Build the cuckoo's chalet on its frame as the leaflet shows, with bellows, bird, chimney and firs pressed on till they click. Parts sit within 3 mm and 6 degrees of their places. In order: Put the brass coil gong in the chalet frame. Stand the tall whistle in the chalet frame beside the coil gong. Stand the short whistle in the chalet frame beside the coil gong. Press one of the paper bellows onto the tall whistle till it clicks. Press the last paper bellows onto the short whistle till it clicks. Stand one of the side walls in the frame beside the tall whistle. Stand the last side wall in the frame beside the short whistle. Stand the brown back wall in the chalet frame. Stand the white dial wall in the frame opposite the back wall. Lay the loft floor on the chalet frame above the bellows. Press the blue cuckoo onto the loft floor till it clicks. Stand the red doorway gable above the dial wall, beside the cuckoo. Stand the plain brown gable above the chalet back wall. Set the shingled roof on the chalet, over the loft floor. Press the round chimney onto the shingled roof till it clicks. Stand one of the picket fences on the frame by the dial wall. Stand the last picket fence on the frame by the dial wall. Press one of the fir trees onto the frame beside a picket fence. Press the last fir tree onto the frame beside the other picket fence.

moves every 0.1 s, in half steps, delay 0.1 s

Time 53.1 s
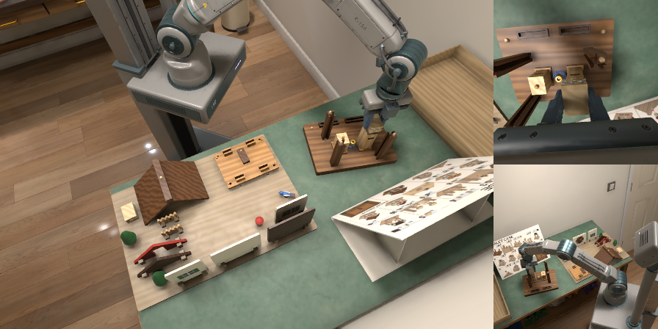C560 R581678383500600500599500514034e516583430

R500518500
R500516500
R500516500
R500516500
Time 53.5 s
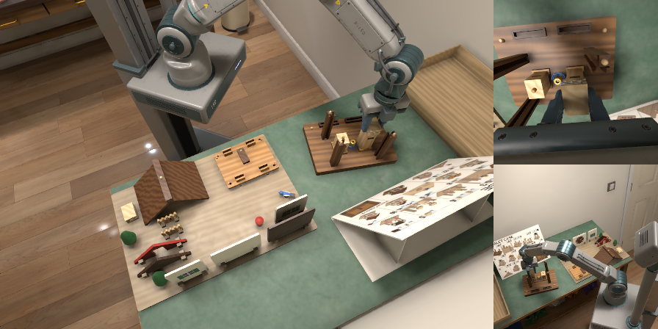C560 R581682383500600500599500513034e517584429

R500520500
hold
hold
R500506500
R500494500
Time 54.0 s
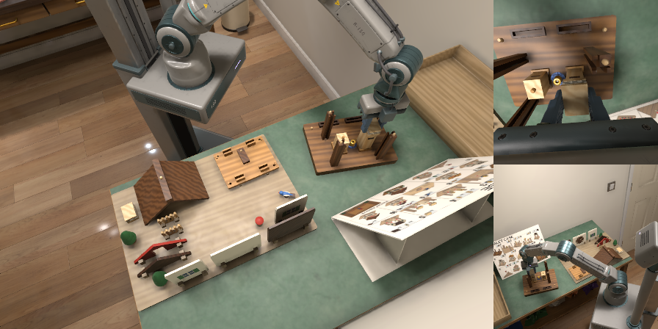C560 R581682383500600500599500513034e517585429

R500492500
hold
hold
R500498500
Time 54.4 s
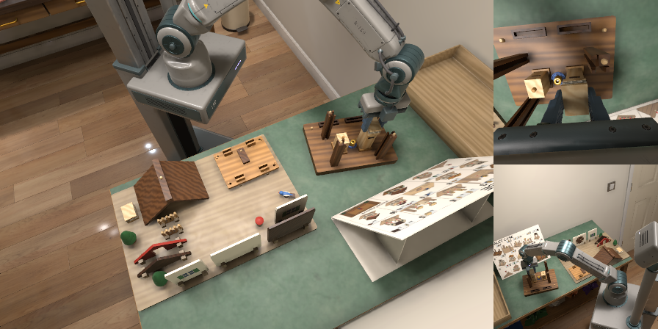C560 R581681383500600500599500513034e517584429

hold
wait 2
R500504500
R500508500500500500510
R500508500500500500506
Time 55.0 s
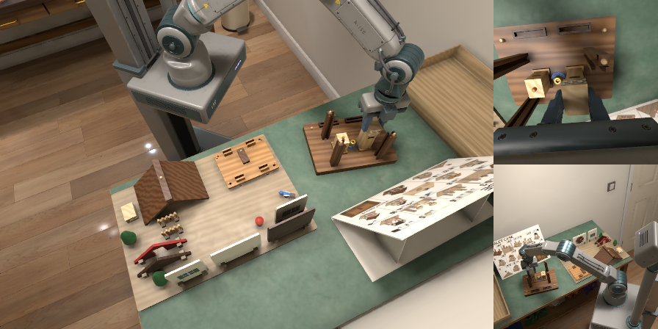C560 R581681383500600500599500513034e517584429

hold
hold
R498496499
R496472499
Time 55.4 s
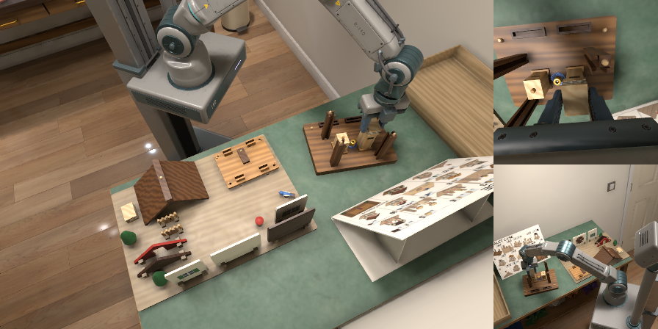C560 R581682383500600500599500513040e517584429

R488446497500498500500
R460432488500492500500
R423442478500486500500
R391462467500480500500
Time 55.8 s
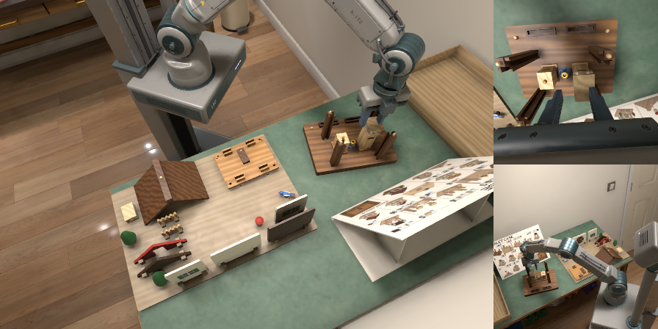C560 R576672382500600500599500517040e513579430

R371482463500472500500
R364498461501466502500
R362504460499462502500
R362506458499460502500
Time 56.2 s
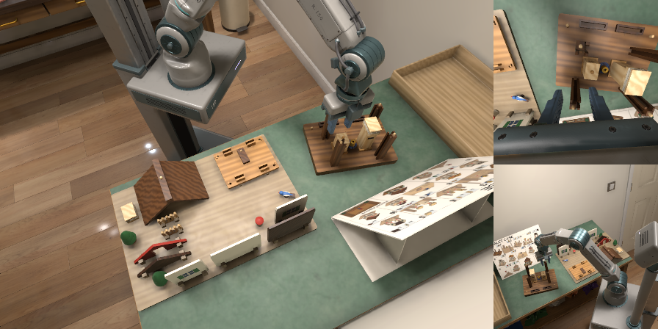C560 R551669375500600500593500536040e498567428

R362506460500456500500
R362506460499454502500
R362506460499452502500
R364506461499450502500
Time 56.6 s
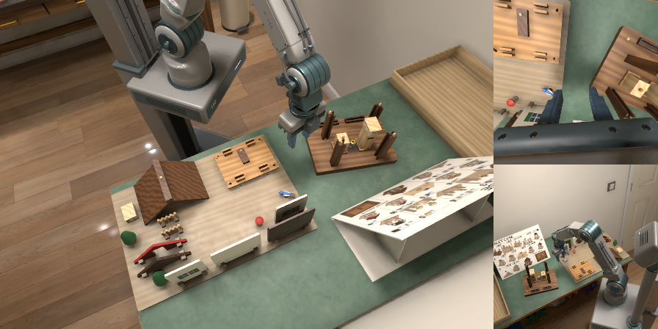C560 R523670367500600500578500562040e483559424

R362506460499448502524
R362506458499448502500
R362506458499448502500
R362506460501448502500
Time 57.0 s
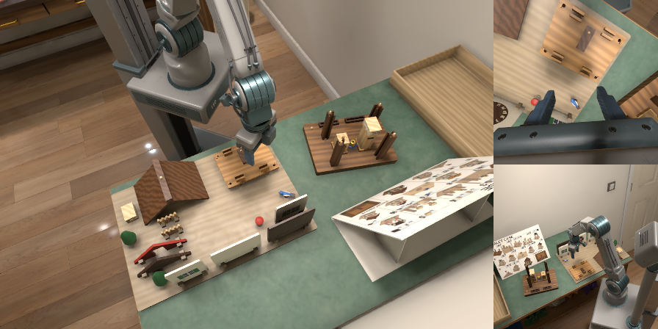C560 R496672359500600500552500586064e470556421

R362506460499446502500
R362506460499448502500
R362506460499448502500
R362506460499450502500
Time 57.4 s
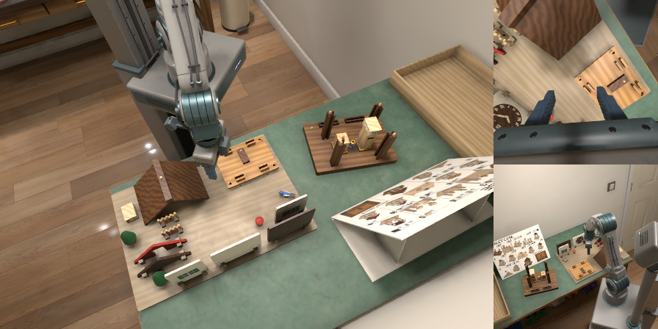C560 R468673352500600500518500598064e460555417

R362506460500452500500
R362506460500454500500
R362510460499458502500
R362516460499460502500
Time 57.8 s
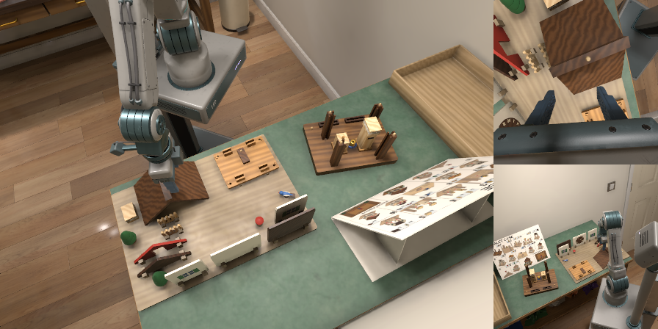C560 R441674344501600500485500599064e450556410

R365524461499464502500
R371538463499468502500
R383552466499472502500
R411570476500482500500e453548439
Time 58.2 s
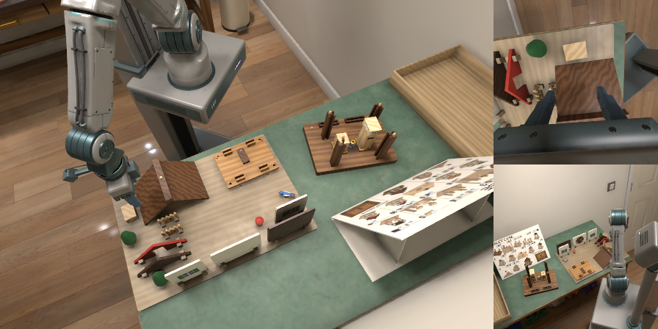C560 R414680337500600500462500593064e439562400

R442578483500490500500
R473572492
R491556495
R500532500
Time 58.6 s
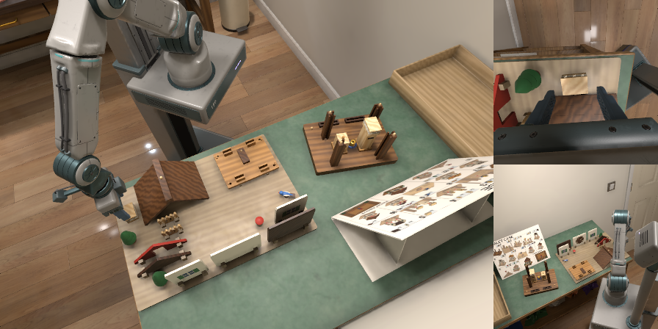C560 R403694333500600501456500590064e430571388

hold
R500500500
hold
hold
R502512501
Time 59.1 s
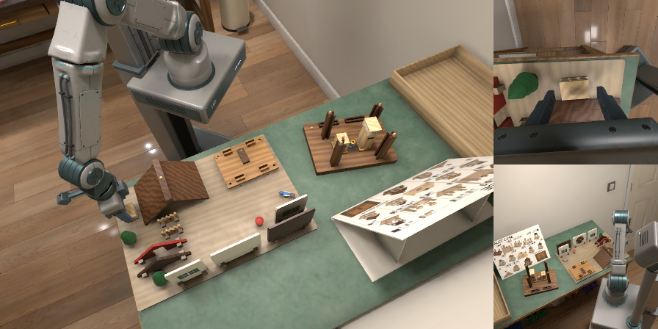C560 R404697334500600500456500590064e430573386

R504524499
R504534499
R501536498
R500532500
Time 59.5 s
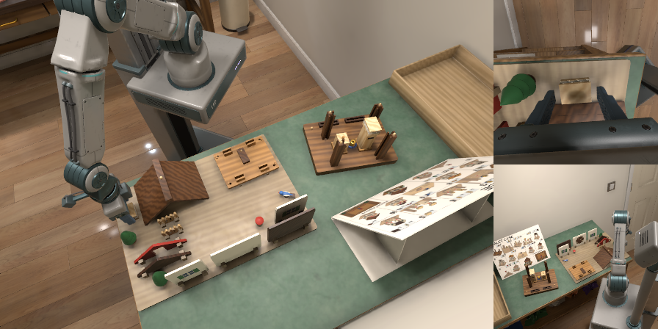C560 R404702333500600500456500590064e429575384

R500524500
hold
hold
hold
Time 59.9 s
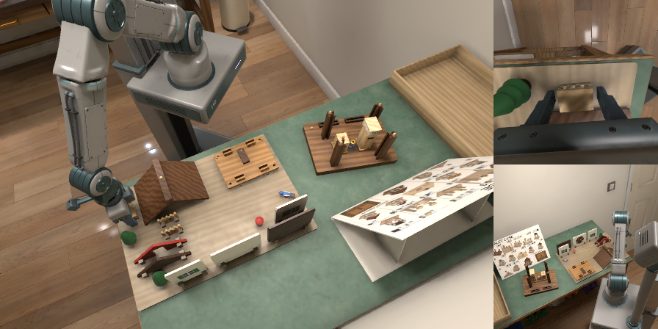C560 R404706333500600500456500590064e428578382

R499500502501500498460
R500500500500500500460
R500500500500500500460
R502500501500500500490
R500496500500500500490
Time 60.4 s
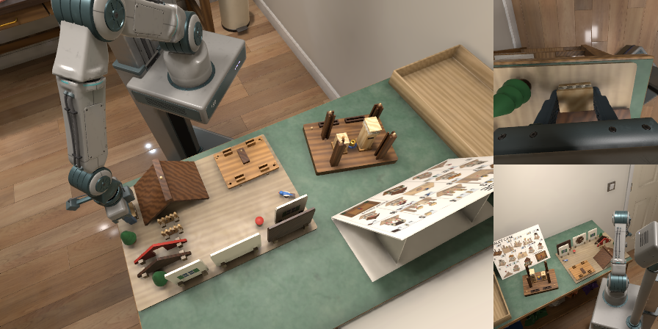C560 R404706333500600500456500590047e428578382

R500486500500500500490
R500478500
R500474500
R500480500
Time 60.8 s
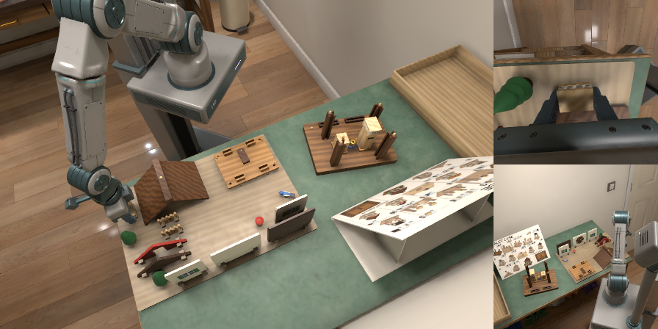C560 R404704333500600500456500590047e428577383

R500488500
hold
hold
hold
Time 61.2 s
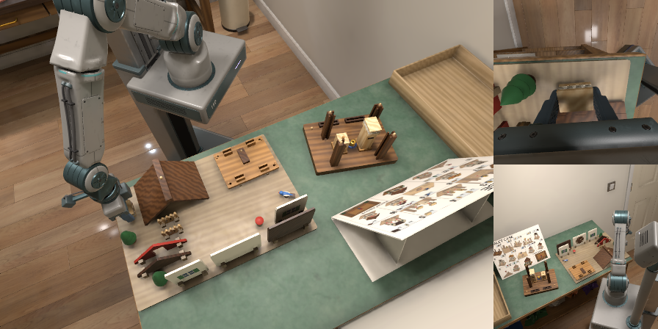C560 R404701333500600500456500590047e429575384

R502474501
R504444501
R519416506
R540410514500502500500
R572416523
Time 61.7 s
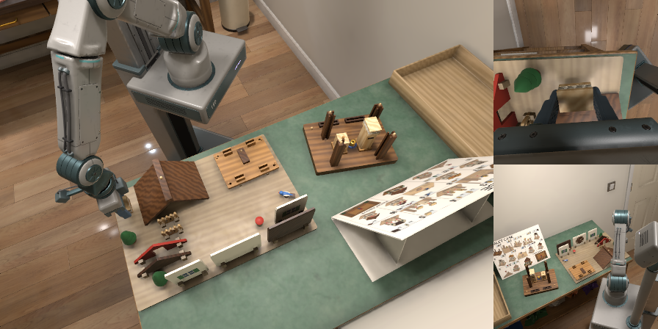C560 R405692334500600500456500590047e431570390

R601428531500504500500
R621446537500506500500
R628462539501508498500
R630474540502506499500
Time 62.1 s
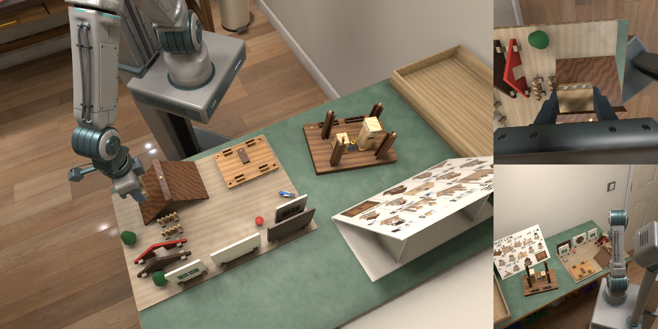C560 R423677339500600499459501591047e441560403

R632480540502506499500
R634484541500508500500
R634486541500510500500
R632486540500510500500
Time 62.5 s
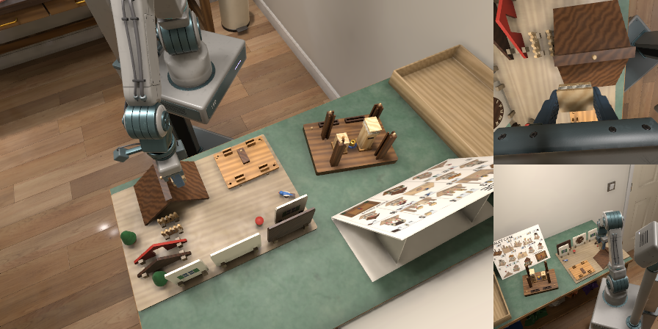C560 R446673346500600500463500593047e450555412

R632486540501508498500
R632486540501508498500
R634486541500510500500
R634486541500510500500
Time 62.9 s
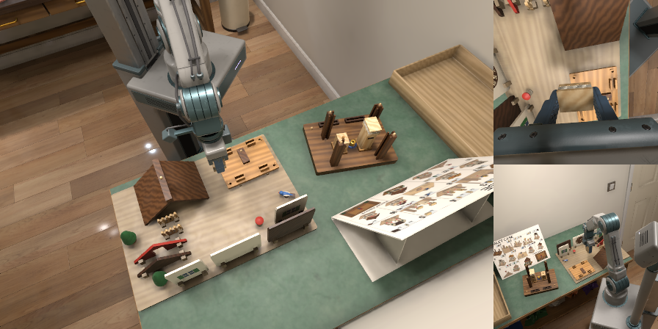C560 R476670355500600500470500595047e457553419

R634486541500510500500
R632486542501510498500
R632486542501508498500
R632486540501508498500
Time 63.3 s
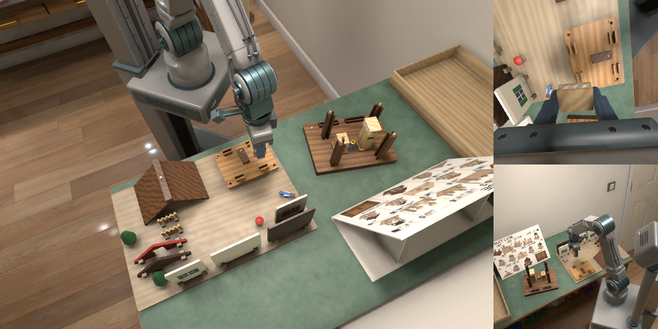C560 R502667363499600500476500597047e465554421

R632486540500508500500
R634490541500508500500
R633494543501508498500
R632504542501506498500
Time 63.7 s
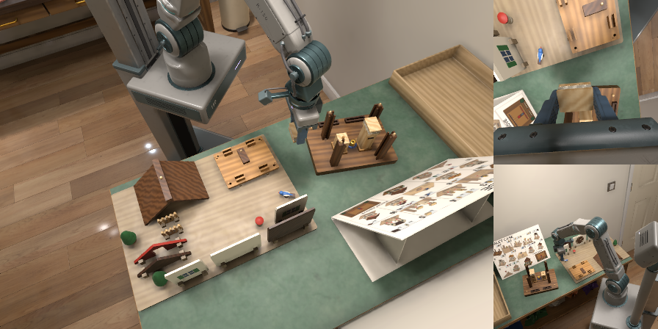C560 R529664371499600500482500598047e476557422

R628516539501506498500
R615538535500504500500
R596558530500504500500e578550495
R559572519
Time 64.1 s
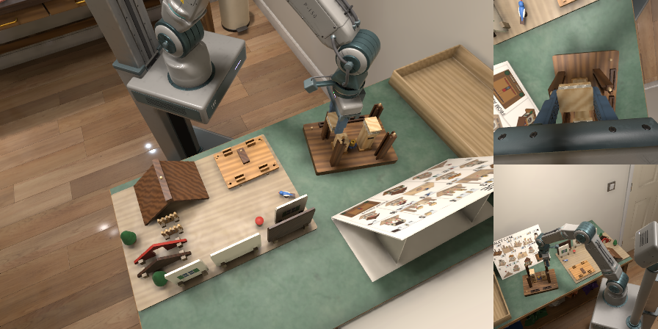C560 R554667379499600500486500599047e491565420

R529574508
R508560500
R501544498
R500524500
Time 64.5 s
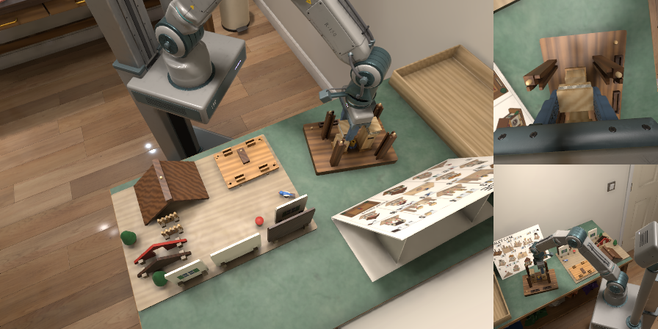C560 R562681381499600500487500599047e501573418

hold
hold
hold
R498506501
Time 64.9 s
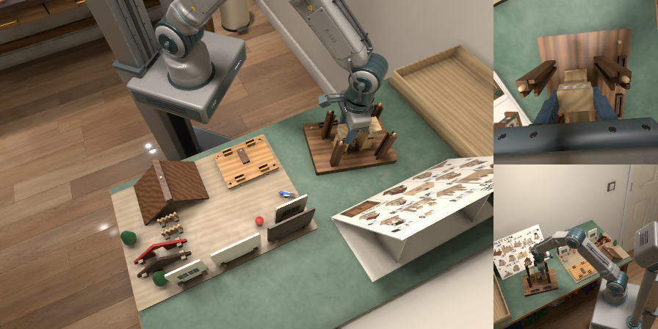C560 R562684381499600500487500599047e502574418

R498514501501500498500
R498520501
R498520499
R500518500
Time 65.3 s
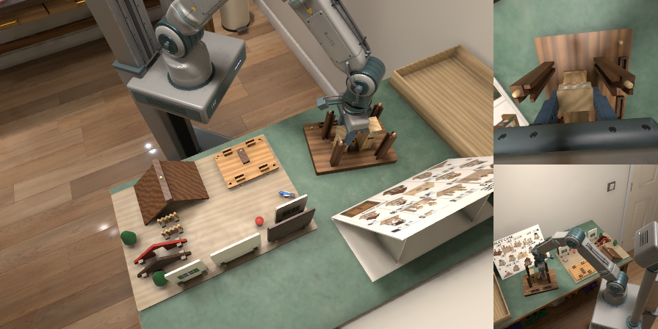C560 R562687381500600500487500599047e502574417

R500516500
R500516500
R498520499
hold
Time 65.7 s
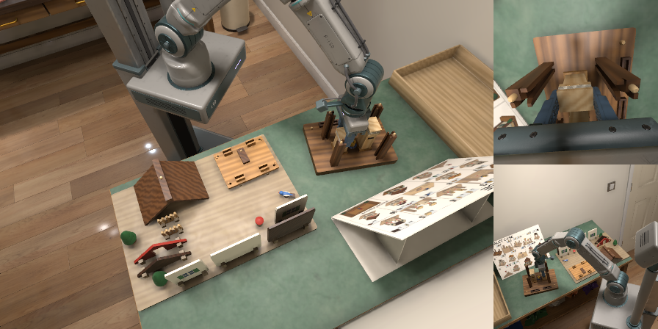C560 R562688381501600500487500599047e503575417

hold
R498506501
R498496501
R499492502
hold
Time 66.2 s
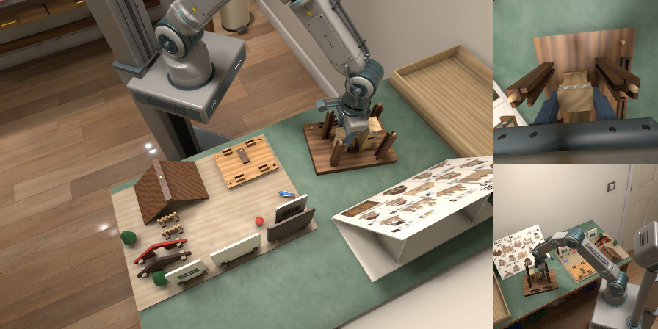C560 R562688381500600500487500599047e503575417

R500496500
hold
hold
R500504500
R500508500500500500510
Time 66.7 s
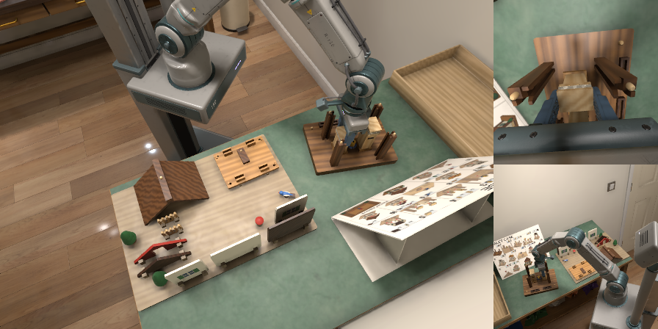C560 R562687381500600500487500599047e502575417

R500508500502500501506
hold
R500500500500500500500
R500494500
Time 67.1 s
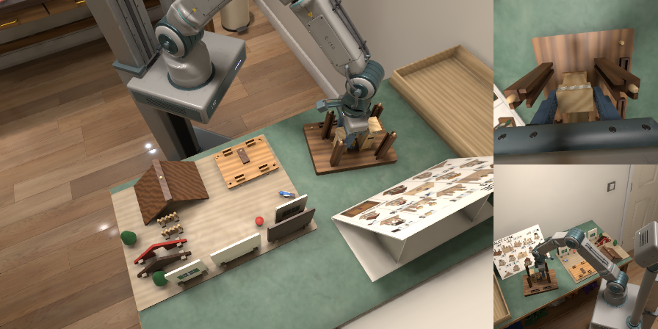C560 R562689381500600501487499599053e503575416

R500470500
R499442498
R493412490
R482398476500498500500
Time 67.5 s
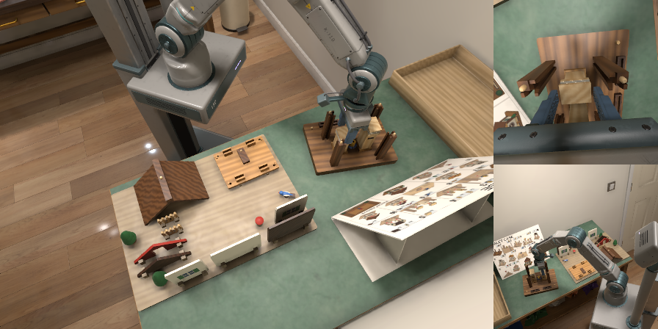C560 R562681381500600500487500599053e501573418

R457406446500494500500
R434428417500490500470
R420456396500486500500
R414476388500482500500
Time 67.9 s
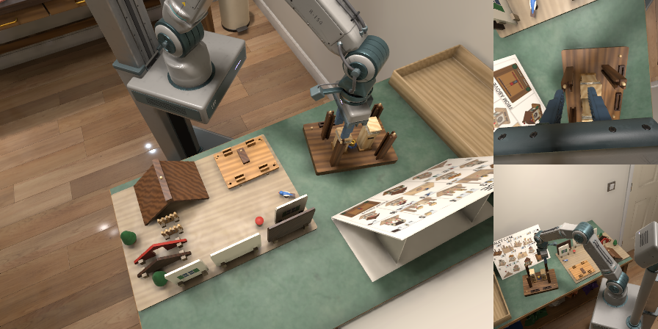C560 R552664369501600500482500598024e491566417

R412492385500480500500
R410500385500480500500
R414506386500482500500
R417510391499484502500
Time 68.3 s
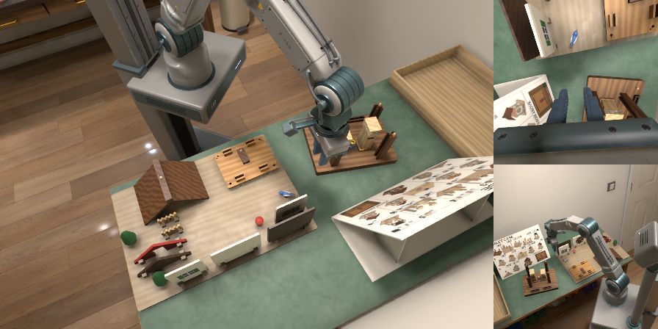C560 R535662347501600501469500595023e483566408

R426520404498488501500
R439530422498490499500
R462540452
R480542476
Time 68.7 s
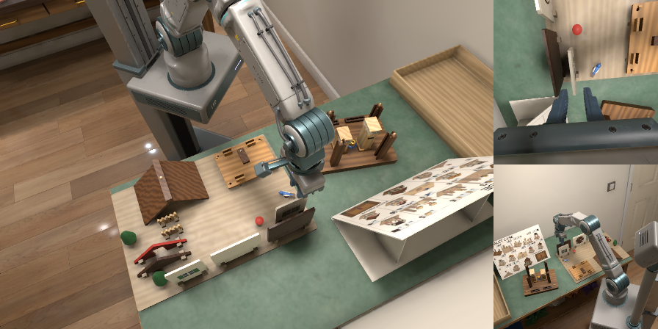C560 R521667329501600500461500592023e478571397

R496530493
hold
hold
hold
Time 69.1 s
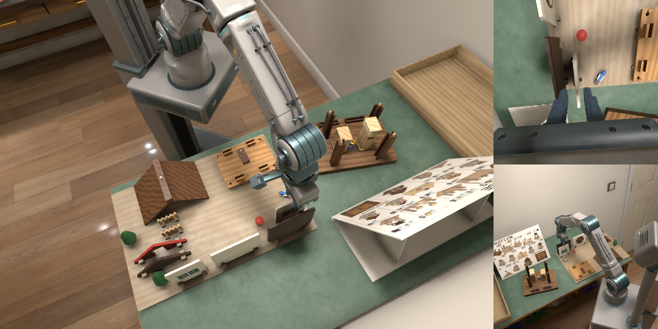C560 R520672327501600500461500592023e478574394

hold
R498518501501500502500
R497536503501498502500
R497544503
R499536502
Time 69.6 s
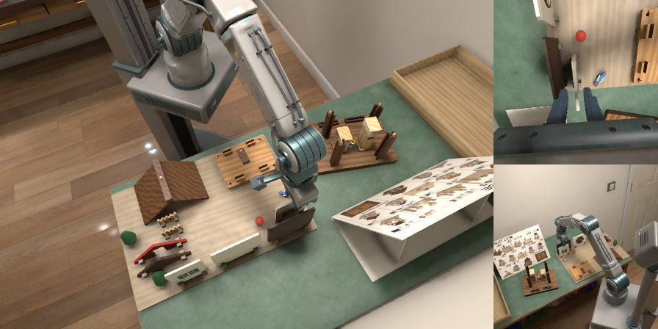C560 R519675327500600501461499592023e479575393

R500520500
hold
hold
R500500500500500500477
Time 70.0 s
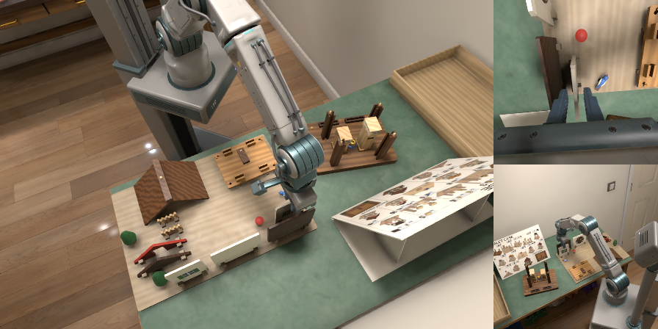C560 R519680327500600501460499592023e480576391

hold
hold
hold
R500496500
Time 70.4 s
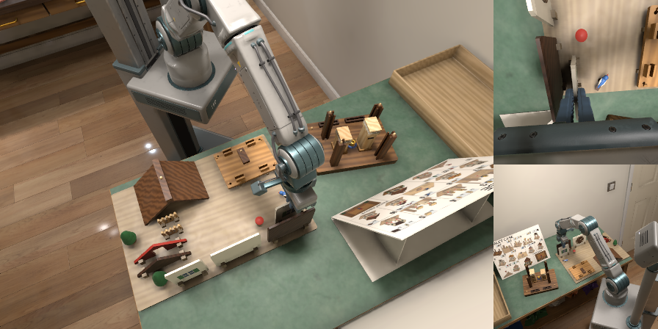C560 R519680327500600501460499592006e480577391

R500482500
R498466499
R498456499
R500458500
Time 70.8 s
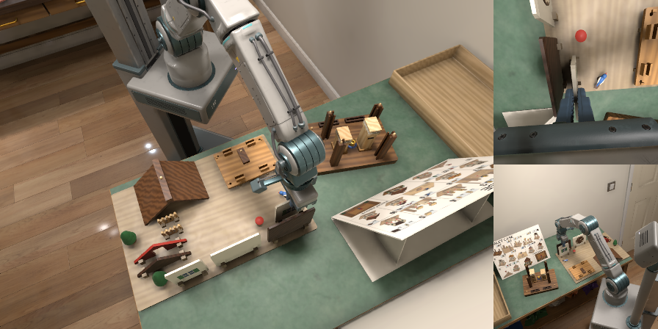C560 R519676327500600501460499592006e479575392

R500472500
hold
hold
hold
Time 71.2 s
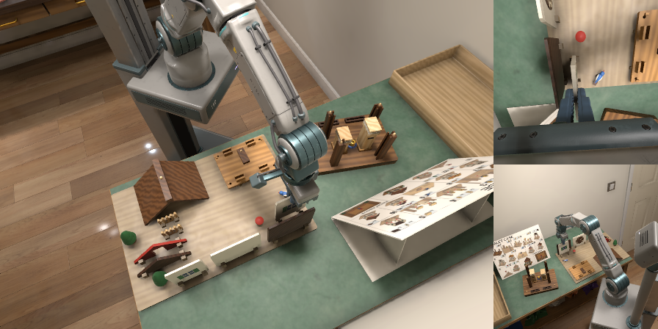C560 R519671327500600501460499592006e478573394

R505474504
R512446510500498500500
R530420525500490500500
R547416540500480500500
R571418558500466500500
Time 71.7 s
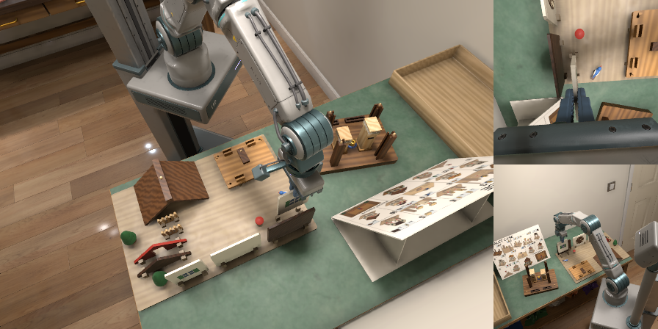C560 R522662329500600501458499591006e478571397

R586426570500454500500
R595438581500444500500
R599446583500438500500
R602454586500434500500
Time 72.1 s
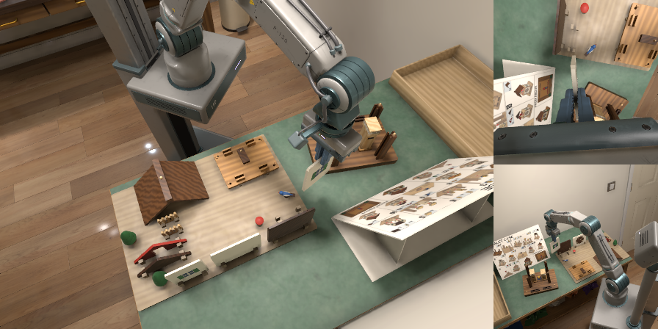C560 R537647342500600501433499575006e480567405

R604456586500432500500
R604458586500432500500
R604460586500434500500
R604466586500438500500
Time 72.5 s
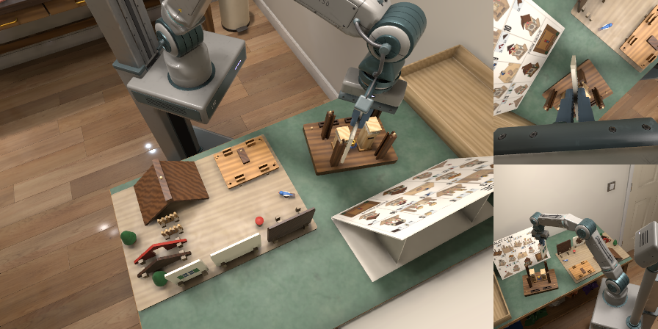C560 R558638359499600500407499537006e487568409

R604474586501442498500
R601490583501452498500
R592510578500462500500
R569538557500478500500
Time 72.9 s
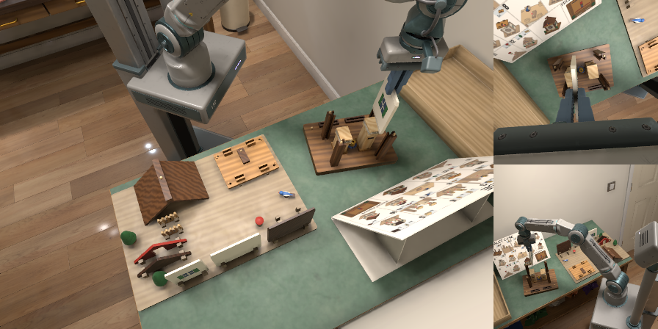C560 R579633376500600500400500497006e498574411

R544554536500490500500
R517554513
R505540504
R500522500
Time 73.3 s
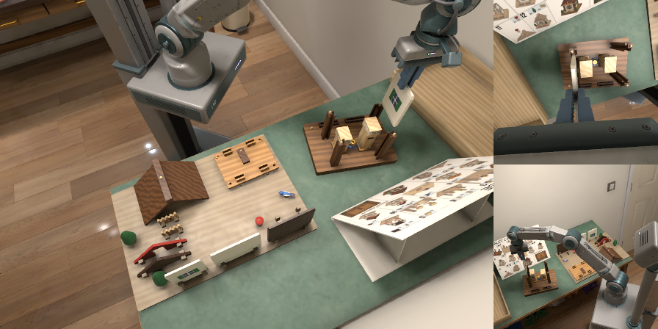C560 R589642385499600500401499487006e506580413

hold
hold
hold
R498518501502498501500
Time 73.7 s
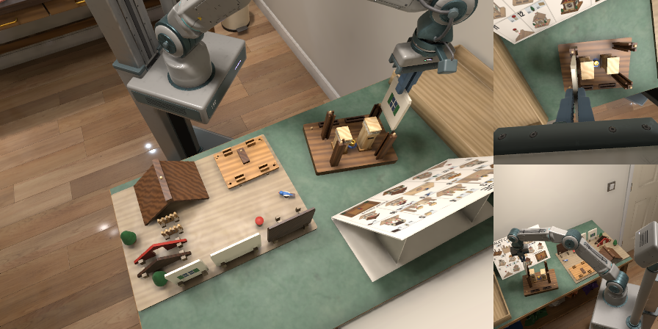C560 R589645385499600500401499487006e506581413

R497538503
R499562504
R499574502
R499584502
